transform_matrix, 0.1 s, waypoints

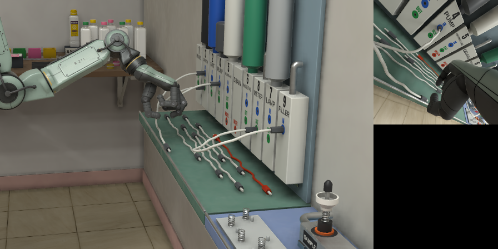R 597 -43 87, 1 -34 -94, 96 -26 10, 13, tips 23 33 129, 23 79 131, 8 52 90, -14 49 80. Camera 163 -1747 552, 27 93 -26, 96 -28 2
matrix: 0.274 0.962 0.007 0.597 0.904 -0.255 -0.343 -0.043 -0.328 0.100 -0.939 0.087; gripper: 0.013; thumb: 0.023 0.033 0.129; index: 0.023 0.079 0.131; middle: 0.008 0.052 0.090; ring: -0.014 0.049 0.080

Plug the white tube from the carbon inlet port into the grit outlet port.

matrix: 0.165 0.986 0.000 0.591 0.912 -0.153 -0.381 -0.056 -0.376 0.063 -0.924 0.070; middle: 0.008 0.052 0.089
